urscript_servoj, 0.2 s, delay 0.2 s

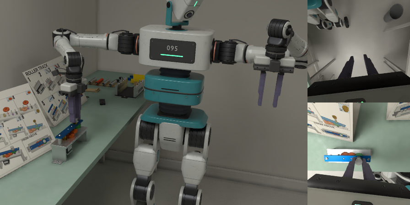R joints 98 80 -104 121 -92 84 -42, 361 -364 130, 0 0 -100, -99 13 0, 27. L joints 104 71 -77 100 100 -115 -146, 404 406 318, -1 0 -100, -4 100 0, 40. Torso joints 391. Base. Camera 1656 297 719, -92 -22 -33, -25 97 4
servoj([1.7055, 1.4042, -1.8106, 2.1124, -1.6074, 1.4641, -0.7360]) # right
rq_move(202) # right
servoj([1.8182, 1.2408, -1.3522, 1.7378, 1.7398, -2.0085, -2.5540]) # left
rq_move(176) # left
set_torso([0.391])
set_base([0.000, 0.000, 0.0000])

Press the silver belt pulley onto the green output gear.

servoj([1.6773, 1.3996, -1.8261, 2.1032, -1.6282, 1.4307, -0.7379]) # right
rq_move(255) # right
servoj([1.8183, 1.2335, -1.3530, 1.7324, 1.7387, -2.0099, -2.5522]) # left
set_base([0.000, 0.000, 0.0001])
